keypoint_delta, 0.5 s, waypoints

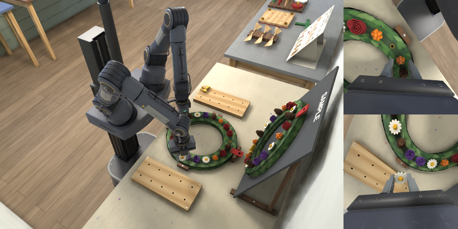R -3 988 657, 0 100 0, 97 0 23, 33. L 4 1045 958, 0 100 1, -23 0 97, 41. Base. Camera 1105, -4 73 68, 100 5 0

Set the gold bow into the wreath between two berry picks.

R598500559510500504489500499 L546457577495500488507499510 B500500500
